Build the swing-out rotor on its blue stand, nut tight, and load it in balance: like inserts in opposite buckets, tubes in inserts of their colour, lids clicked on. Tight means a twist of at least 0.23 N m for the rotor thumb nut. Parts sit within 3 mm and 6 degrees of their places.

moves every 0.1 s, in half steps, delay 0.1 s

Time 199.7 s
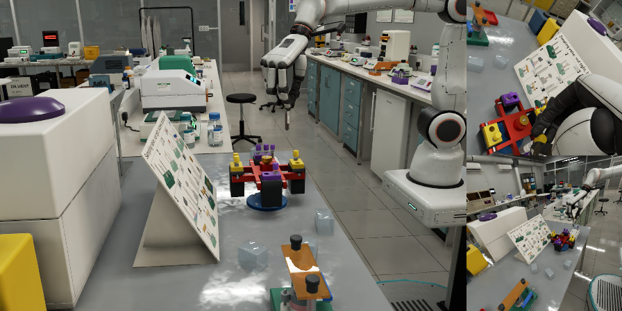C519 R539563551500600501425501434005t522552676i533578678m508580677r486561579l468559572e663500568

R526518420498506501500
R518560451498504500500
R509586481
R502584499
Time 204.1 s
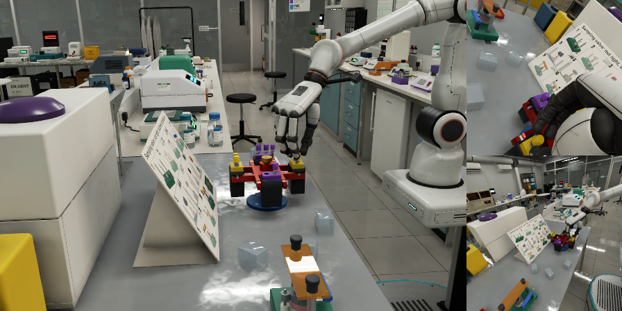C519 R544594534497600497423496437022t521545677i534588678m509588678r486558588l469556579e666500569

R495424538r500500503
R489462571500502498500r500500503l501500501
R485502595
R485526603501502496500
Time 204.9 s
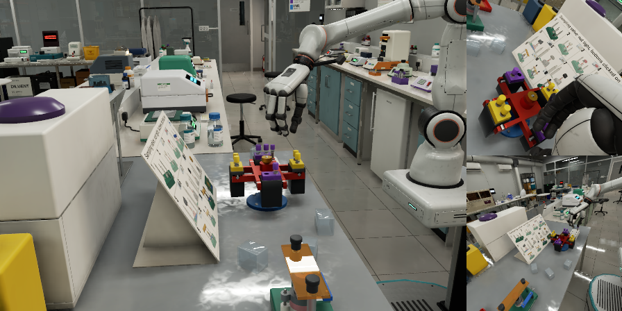C519 R540587564498600497422497438024t521544676i534589678m509589678r486557593l470555584e661500568

R485538603502502499500
R484538601502502499500
R486536602
R487534598504502499500
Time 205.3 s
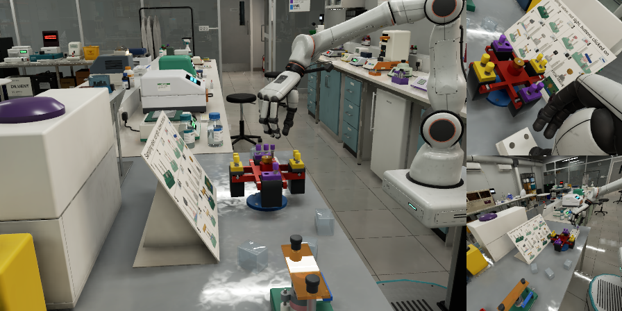C519 R536595587499600498420498439024t521544676i534589678m509589678r486557593l470555584e650501573

R487532587504504499500
R490524568
R495516546502502499500
R499506520
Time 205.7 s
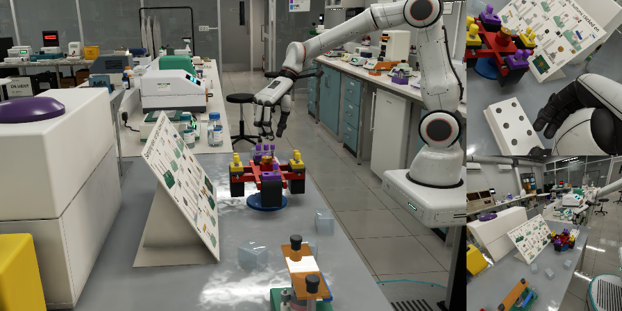C519 R533602607500600499419499441024t521544676i534589678m509589678r486557593l470555584e640503581

R501502504
hold
hold
hold
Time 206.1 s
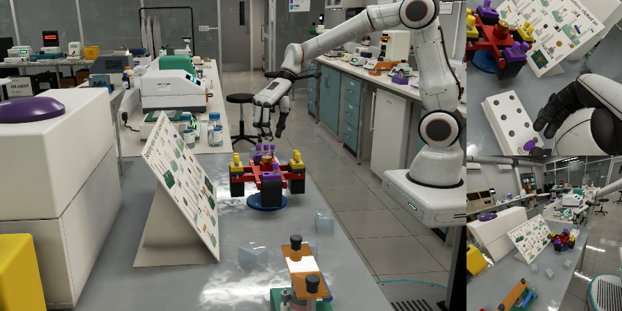C519 R533603608500600500419500441024t521544676i534589678m509589678r486557593l470555584e639503581

hold
R502498499
R503496497
hold
R500498498
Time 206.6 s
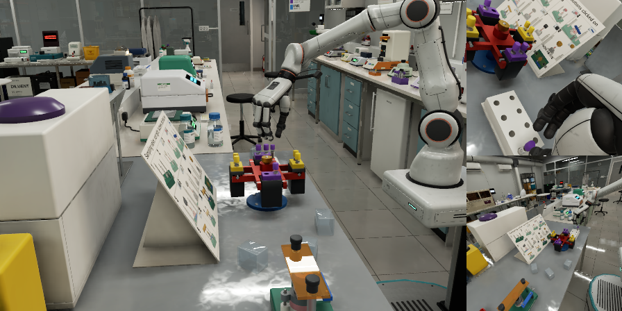C519 R533603608500600500419500441024t521544676i534589678m509589678r486557593l470555584e640503581

hold
Rm500499500
R502512500t500504500i500496500m500495500
R502530500
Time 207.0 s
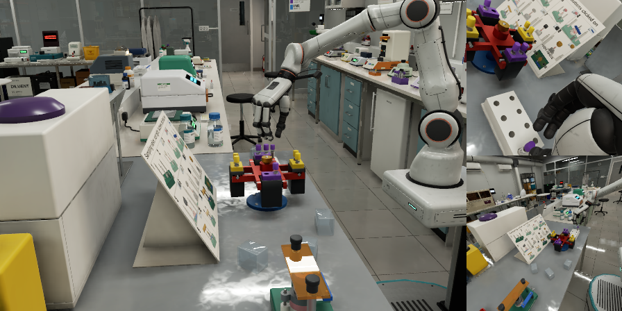C519 R533604608500600500419500441022t521545676i534588678m509587678r486557593l470555584e639503581

R502538500t500504500i500495500m500495500
R502534500t500503500i500495500m500495500
R502524500t500503500i500495500m500495500
R502516499t500503500i500495500m500495500
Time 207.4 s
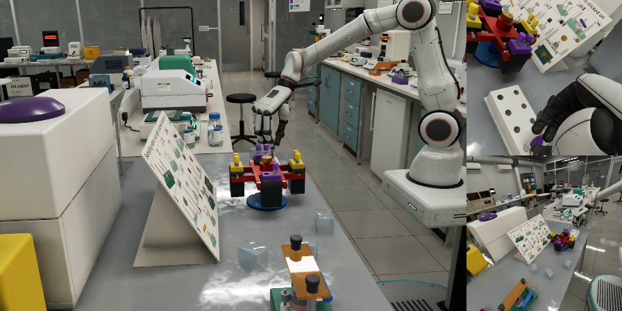C519 R533610608500600500419500441011t521549676i534582678m509581678r486557593l470555584e637504583

R502508499t500504500i500495500m500495500
Rt500501500i499499500m500499500
Rt501506498i499498499m500498498r500500498l500500498
Rt501511496i499496498m500497497r500500496l501500496
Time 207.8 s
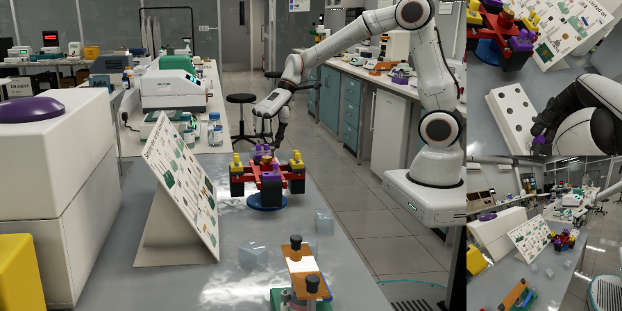C519 R533612608500600500419500441008t521550677i534580678m509578678r486557593l470555584e637504583

Rt501512496m500495497r500500496
Ri498493498m500494498r500500496l501501496
R500496500r500500496l501501496
R500480500r500501496
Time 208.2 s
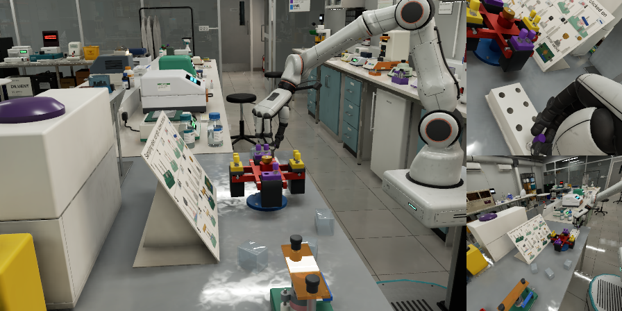C519 R533612608500600500419500441005t521552676i534580678m509578678r486557588l470556579e637504583

R502458499r500501496l500501497
R501432494r499501496l500501497
R500412490500498500500
R498404475500494500500r499501497l500501497
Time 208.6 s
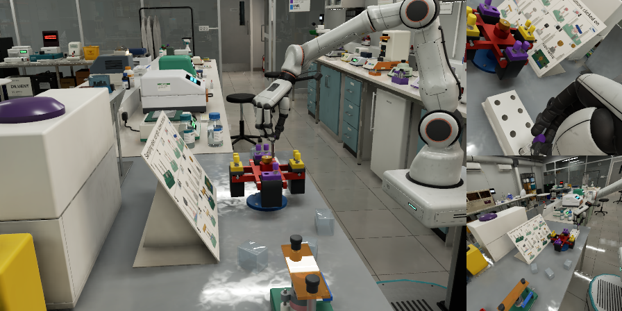C519 R533602607500600500419500441005t521552676i533579678m509577678r486558583l470557575e640503581

R496406458500490500500
R492412438500488498500
R491424426500486498500i499493497r500502499l500501499
R489428417498484500500
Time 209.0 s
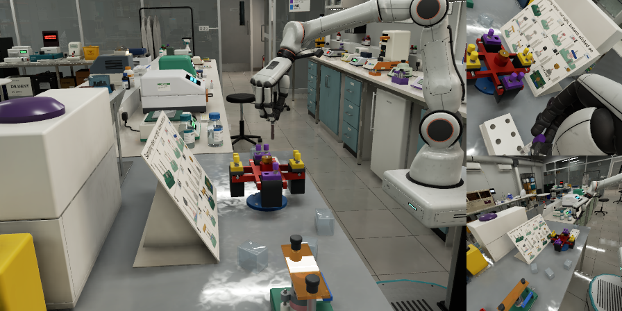C519 R532582597500600501424500435005t521552676i533579678m509577678r486559580l469558573e645502577

R491434418498482500500
R490444413498482500500
R488456405498480500500
R487472400498480500500
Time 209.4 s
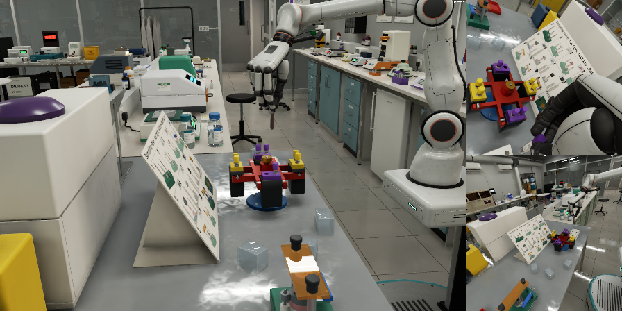C519 R529568576500600501435501424005t521552676i534579678m509577678r486560580l469559572e645501573

R488488398498480500500
R488498396498480500500
R487500394498478501500
R488506394498478501500
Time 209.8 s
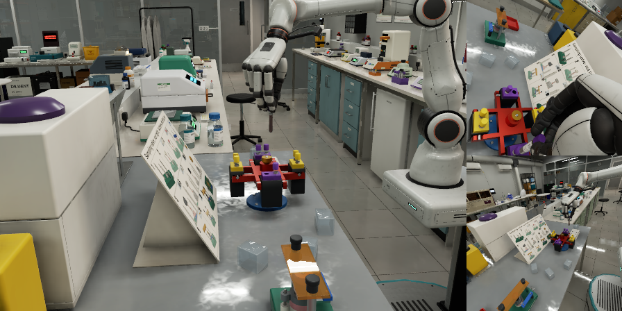C519 R526567553500600502447502415005t521552676i534579678m509577678r486560580l469559572e641502571

R488514398496480501500
R487524400496480501500
R487532400498480501500
R490536407498480501500
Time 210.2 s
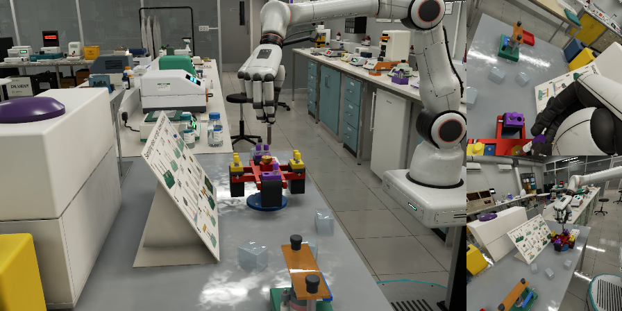C519 R523571534501600501459501409005t521552676i534579678m509577678r486560580l469559572e635503569

R491538411498482501500
R491532428498486501500
R492524447498490501500
R496512472496494501500
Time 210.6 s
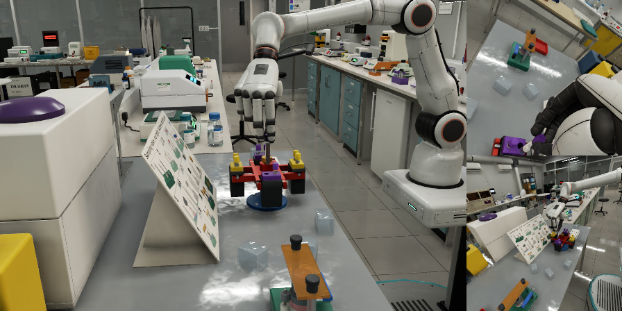C519 R520578516501600502471502404005t521552676i534579678m509577678r486560580l469559572e627506564

R500504492
R502500500
hold
R501498502500500502500
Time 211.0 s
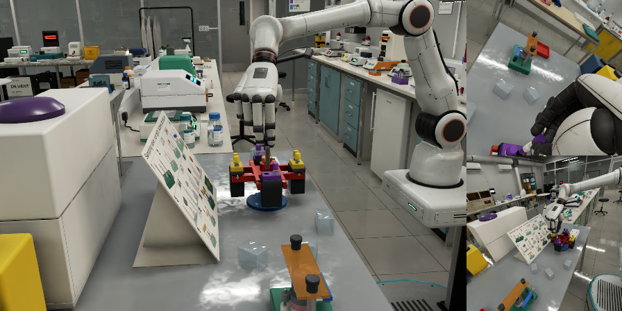C519 R520579513501600500473500404005t521552676i534579678m509577678r486560580l469559572e625507563

hold
R501500504498500501500
R500502508494500501500
R498506510490500500500
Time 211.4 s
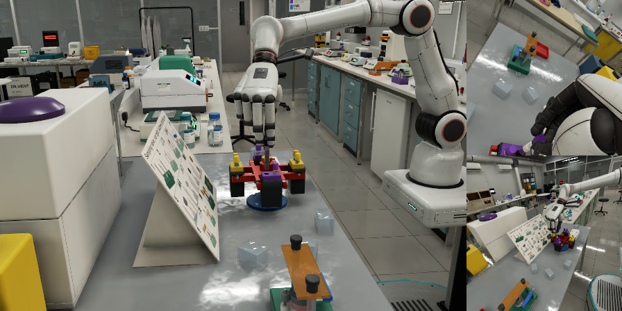C519 R520580513500600499473499404005t521552676i534579678m509577678r486560580l469559572e626507563

R498514508
R501524504496500501500
R501532502
R501538502
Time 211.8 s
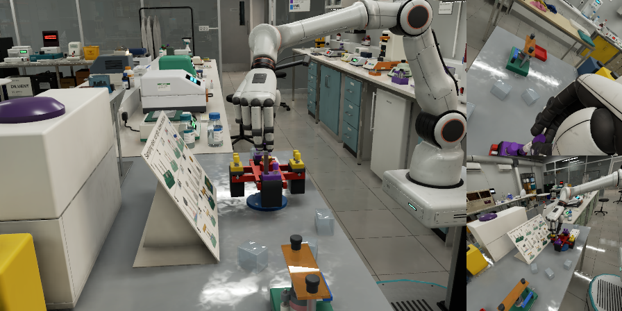C519 R519584514500600494473494404005t521552676i534579678m509577678r486560580l469559572e625507564

R502546500
R502550500
R501542502
R501526502
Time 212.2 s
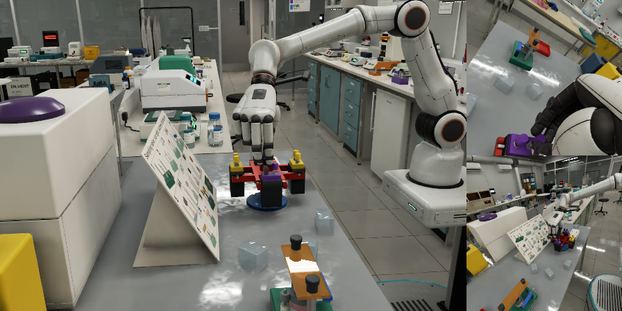C519 R519594514500600494473494404005t521552676i534579678m509577678r486560580l469559572e623508564

R501512502
hold
hold
R502498500t501507499i499496499m500497499
Rt500502500i500499500m500499500
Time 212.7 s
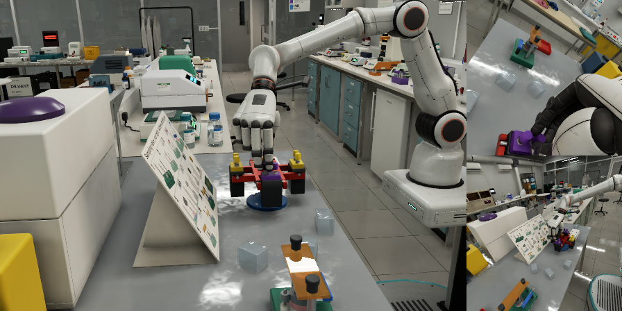C519 R519597514500600494473494404005t521552676i534579678m509577678r486560580l469559572e622509564

Rt500499500i500501500m500501500
Rt500499499i500501499m500501499
Rt500498499i500502499m500502499
Rt500498500i500502500m500503500
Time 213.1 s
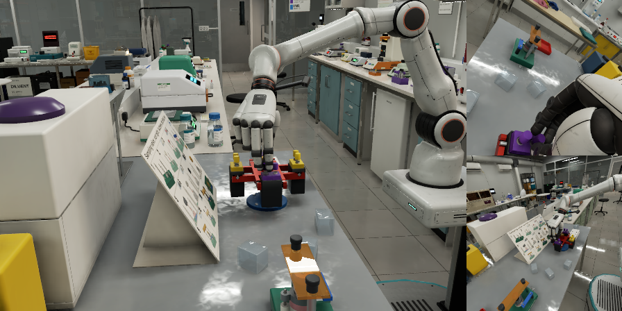C519 R519597514500600494473494404008t521551676i534581678m509579678r486560580l469559572e622509564

Rt500496500i500504500m500504500
Rt500498500
R503496503m500505500r500498503l500499502
R503496505t500500501r500499505l501497507
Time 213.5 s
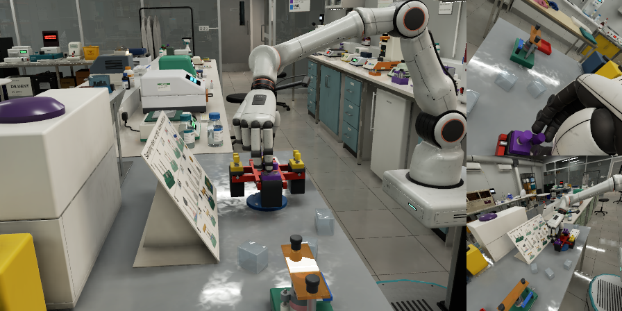C519 R519597514500600494473494404016t521547676i534585678m509583677r486560580l469559572e622509564

Ri499501501r500499505l501498505
Rr500499509l502497505
Rl501498504
Rr500499506l501498504
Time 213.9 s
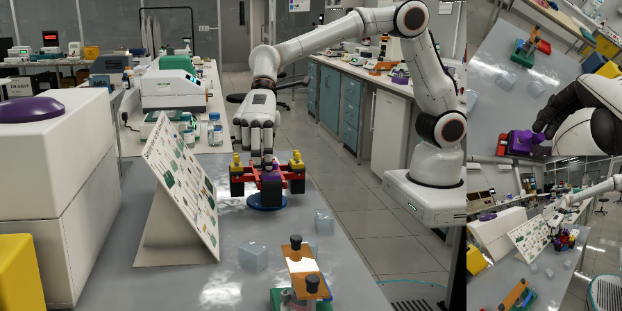C519 R519596514500600494473494404018t521547677i534586678m509586678r486558587l469556579e623508564

R504486501t500495500i500505500m500505501
R508464500t500489500i500510500m500511501r500500502l500501502
R523446489502498500500t500484500i500515500m500515500
R550444473502496500500t500485500i500515500m500514500l500501502
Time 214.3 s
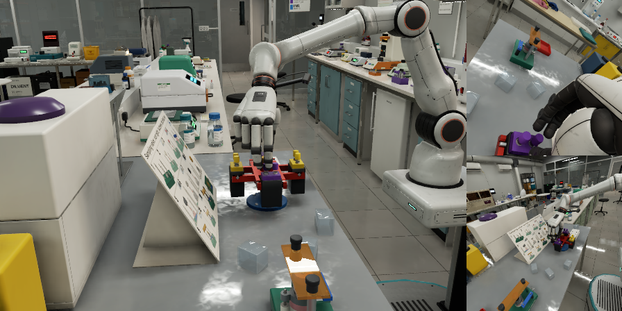C519 R520593514500600494473494404028t521542677i533591678m509592678r486557593l470554583e624508564

R571456460504492499500
R585474453504490499500m500504500
R588498449504490499500
R585524453502490499500
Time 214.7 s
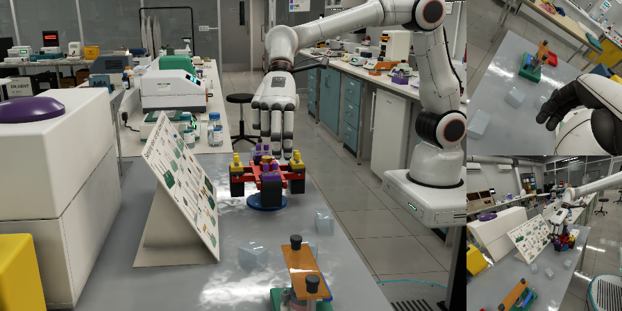C519 R533584506499600497478497403057t521528677i534606678m509606678r486557594l470555585e635504563

R573550460502492499500
R557576468502494499500
R545588476
R538590480500496500500
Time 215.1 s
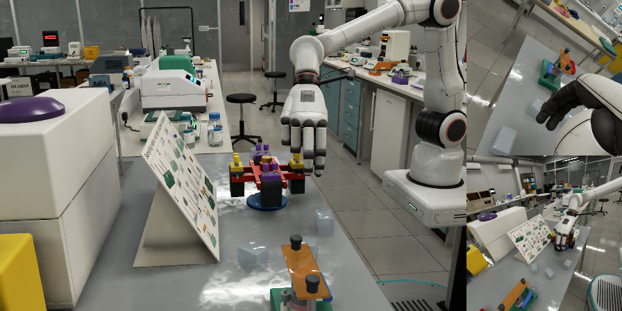C519 R549594497499600500483500401058t521527677i534606678m509606678r486557594l470555585e643502563

R532578485500496500500
R523558489
R514536495
hold
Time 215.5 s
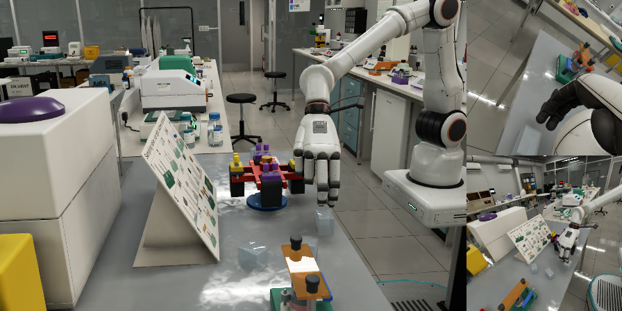C519 R555611493500600501486501401058t521527677i534606678m509606678r486557594l470555585e641502561

hold
R501498502
hold
R497490495
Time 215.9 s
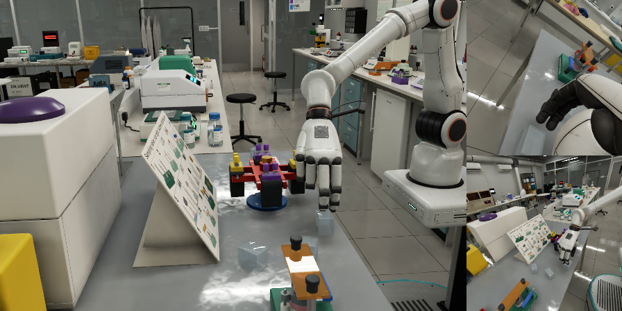C519 R556613493500600500486500401058t521527677i534606678m509606678r486557594l470555585e641502561

R492476484
R480476462500504500500
R466490438500508500500
R453502421500510500500
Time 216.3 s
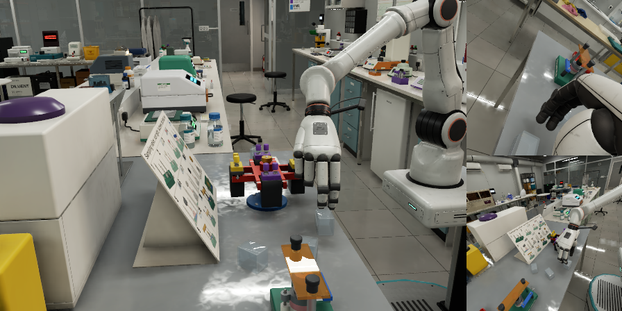C519 R554610489500600500485500401058t521527677i534606678m509606678r486557594l470555585e640503560

R451508414500510502500
R453510415498510501500
R456510419498510501500
R461508433497510503500
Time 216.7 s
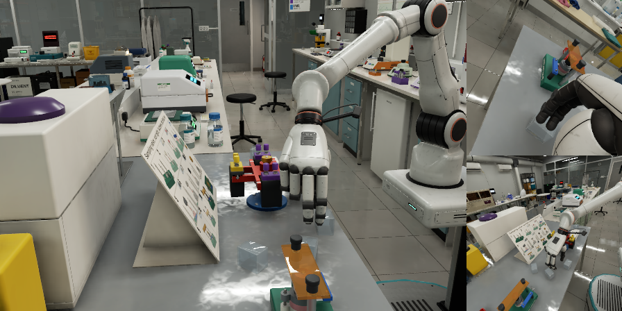C519 R543612471501600501477501403058t521527677i534606678m509606678r486557594l470555585e628508551

R471506450497508503500
R485502470
R495498488497502503500
hold
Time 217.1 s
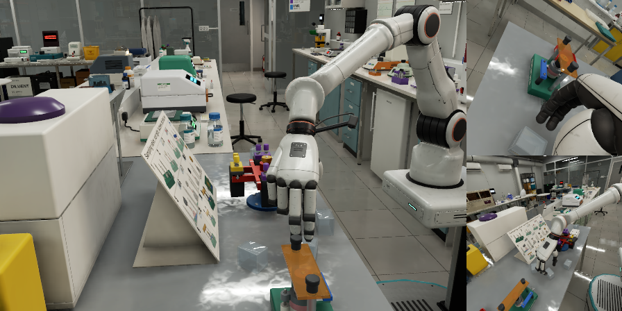C519 R537613459501600501472502404058t521527677i534606678m509606678r486557594l470555585e622513544

hold
hold
hold
hold
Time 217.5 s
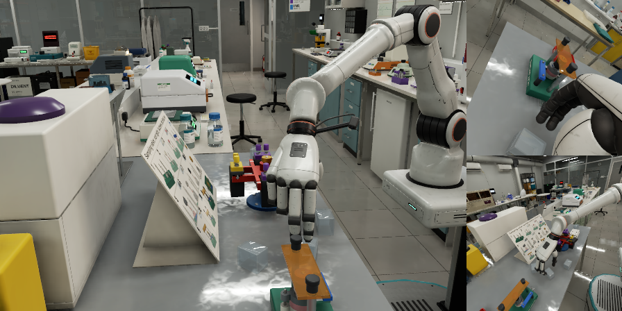C519 R536613459500600500472500404058t521527677i534606678m509606678r486557594l470555585e622512544

R499500504
hold
hold
hold
R502516499500504500500t500505500i500496500m500497500
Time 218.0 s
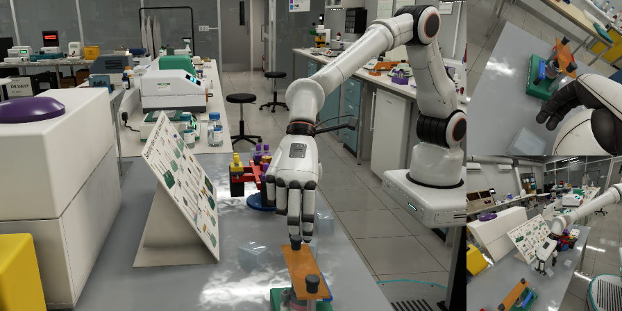C519 R536614459500600500472500404058t521527677i534606678m509606678r486557594l470555585e622513544

R503534497500508500500t500507500i500493500m500495500
R504542499m500495500
R502534500t500505500i500493500m500495500
R501524502t500504500i500493500m500495500
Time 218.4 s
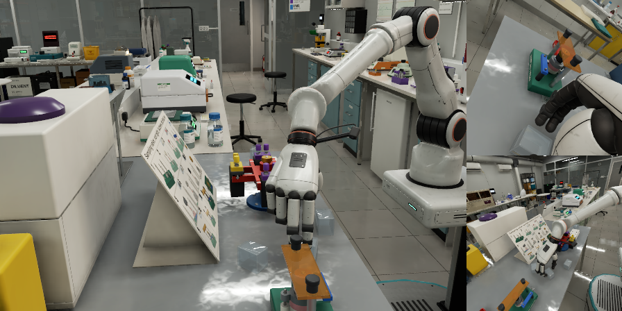C519 R536621458500600500469501405045t521534677i534600678m509601678r486557594l470555585e620514542

R501514502t500504500i500493500m500495500
R501504502t500500499i500498500m500495500
Ri500499499m500495500
Rt501508499i499494499m500497499
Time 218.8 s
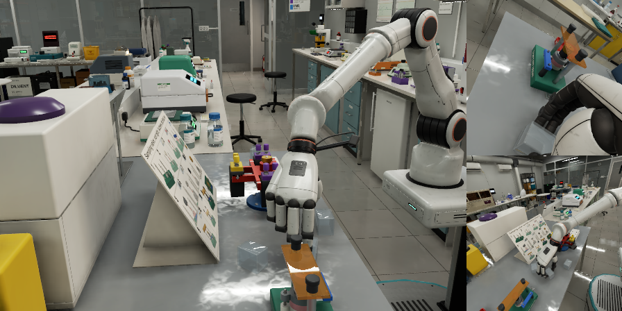C519 R536623458500600500469500405039t521535677i534595679m509596678r486557594l470555585e620514542

Rt502525494i498486496m500491496r500500497l501501497
Rt504539488i498480494m499485493r500500496l501501496
R502498500t504543485i497477493m499482492r500500496
R502496500r500500496l501501496
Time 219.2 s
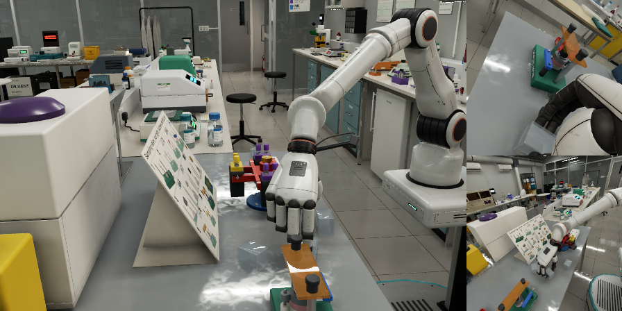C519 R536624458500600500469500405035t521537676i534593678m509594677r486557591l470556582e620514542

R501494502t505542485r500500496
R501490502r500501496l501501497
R501470502r500501496l500501497
R501446502
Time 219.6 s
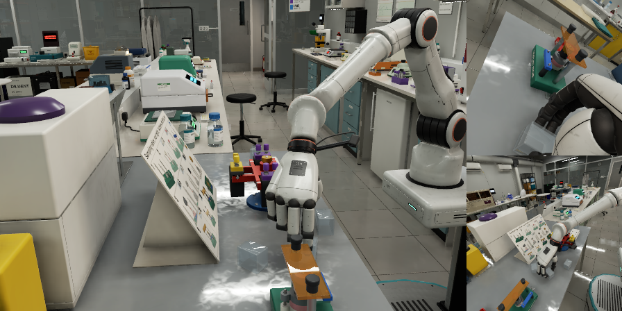C519 R536623458500600500469500405035t520538676i534593679m509594677r486558586l470557578e620514542

R500420510r499501496l500501497
R496406524500496500500
R491406547500490500500r499501497l500501497
R485420570500486500500
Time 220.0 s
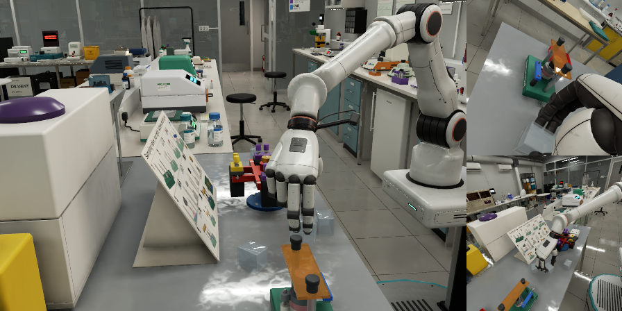C519 R536608460499600500470500405035t520538676i534593679m509594677r486559582l470559574e624511546

R479434586500482498500i497477492r500502498
R477446595500480498500
R476450599500480498500
R478450600500480498500
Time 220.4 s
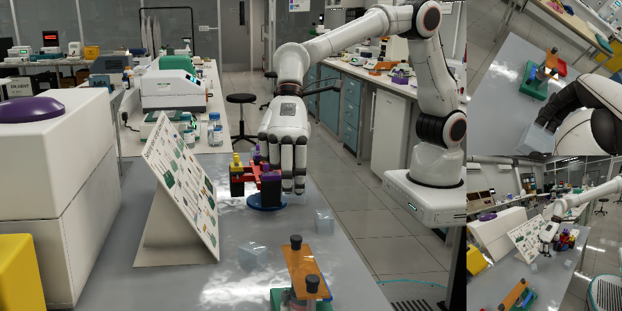C519 R531592480499600499484499401034t520538676i534593678m509594677r486560580l469559572e625508554

R478450602500480498500
R478454600503480497500
R476458599503480497500
R478468591502482499500
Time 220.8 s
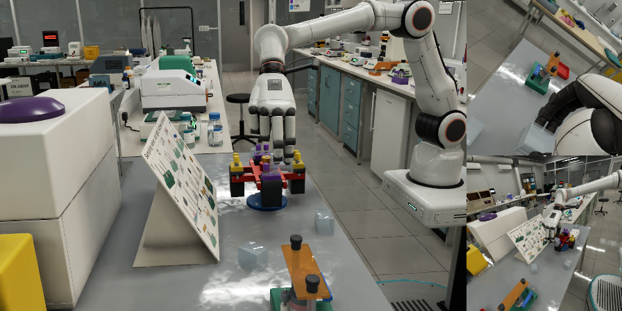C519 R527583498499600499497499400034t520538676i534593678m509594677r486560580l469559572e623509559

R486492569502486499500
R493516539503492497500
R496518517
hold
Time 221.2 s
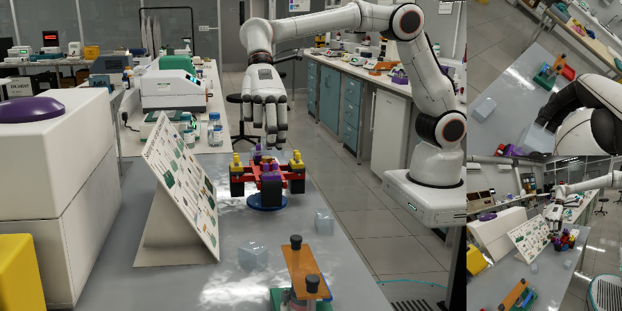C519 R523581512499600499507499400034t520538676i534593678m509594677r486560580l469559572e618511562

hold
hold
R500510502502502499500
R498518501503506497500
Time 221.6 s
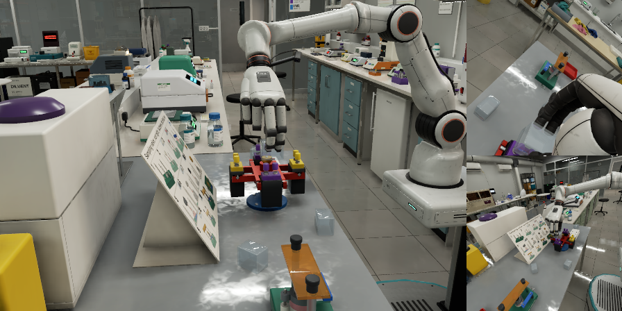C519 R523582513500600500507500400034t520538676i534593678m509594677r486560580l469559572e617511562

R498524501t507542485m499482493
R501524502
R501534502
R502542500
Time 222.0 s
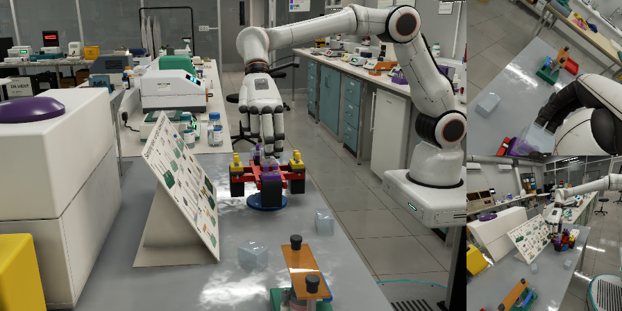C519 R522587513502600501504501400035t521538676i534593678m509594677r486560580l469559572e616512562

R502542500
R502528500
R503512503
hold
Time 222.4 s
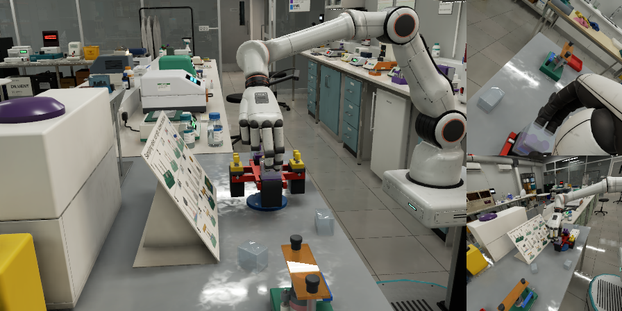C519 R522595513502600501505501400035t521538676i534593678m509593677r486560580l469559572e615513561

R501500502
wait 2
R501508502
R501514502
R501520502
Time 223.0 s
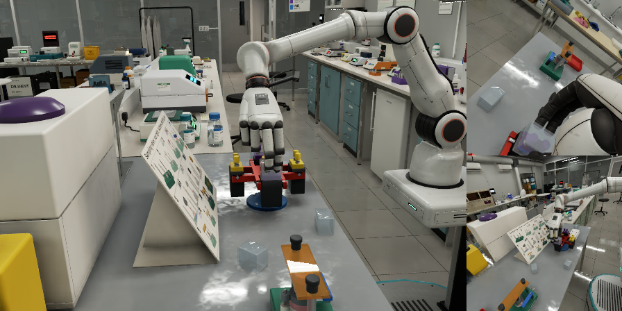C519 R522596513501600501504501400034t521538676i534593678m509593677r486560580l469559572e615513561

R501526502
R501528502t504542485i497478493
R501530502
R501532502
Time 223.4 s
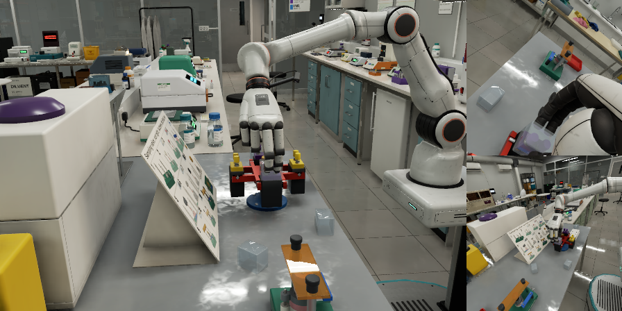C519 R522596513501600501504501400034t521538676i534593678m509593677r486560580l469559572e615513561

R501530502
R501520502
R501508502
R501498502
R501490502
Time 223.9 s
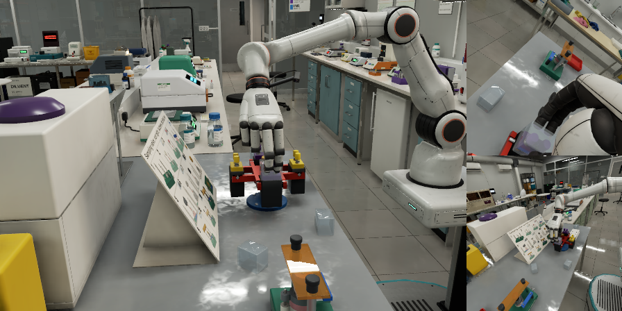C519 R522596513501600501504501400034t521538676i534593678m509594677r486560580l469559572e615513561

R501486502
R501484502
hold
hold
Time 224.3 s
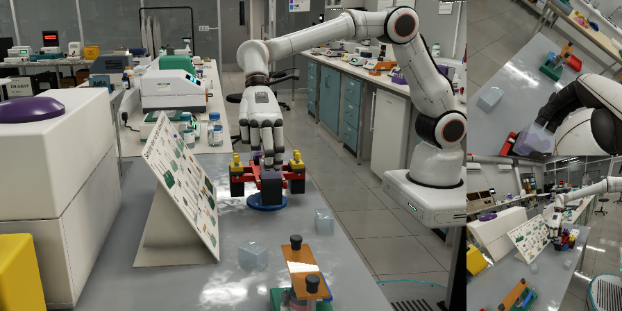C519 R522594513502600501504501400035t521538676i534593678m509594678r486560580l469559572e615513561

R502496500
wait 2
R502500500
R502506500
R501508502
R501504502
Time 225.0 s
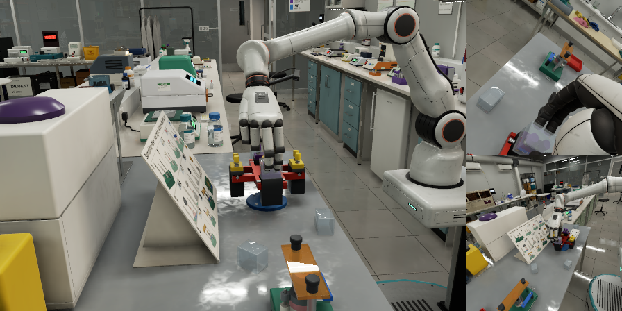C519 R522595513502600501504501400035t521538676i534593678m509594678r486560580l469559572e615513561

hold
hold
Rt502522495i498488497m499490497
Rt500501500i500499500m500499500
R501496502t500499500i500501500m500501500
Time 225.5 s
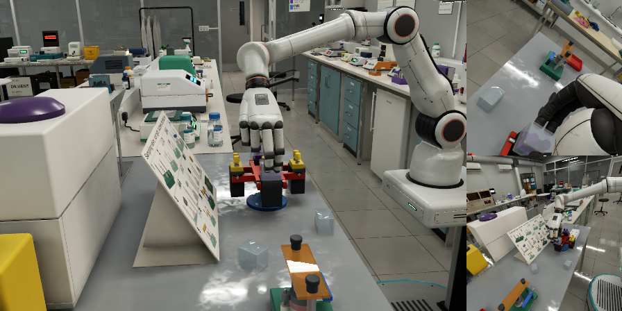C519 R522596513502600501504501400035t521537676i534593678m509594678r486560580l469559572e615513561

R501496502t500499500i500502500m500502500
R501494502t500499500i500502500m500502500
Rt500498500i500502500m500502500
Rt500494499i500507499m500506499r500500504l500498504
